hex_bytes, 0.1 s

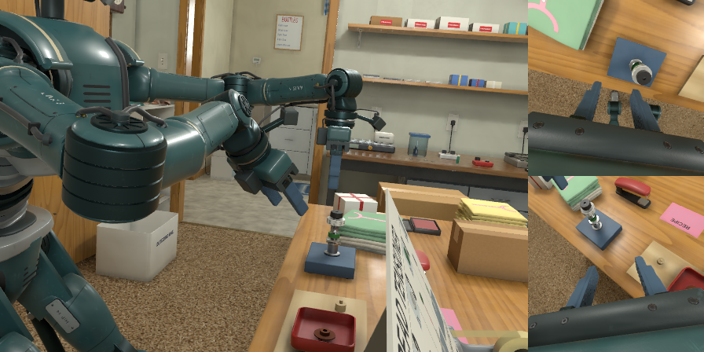R 59 206 823, 53 71 46, 64 1 -77, 56. L 169 205 1045, 0 100 0, -13 0 -99, 44. Base. Camera 380, 2 19 98, 100 -9 0

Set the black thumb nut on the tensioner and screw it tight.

8008008008008008007E27C272D7C48008008009A6800800800
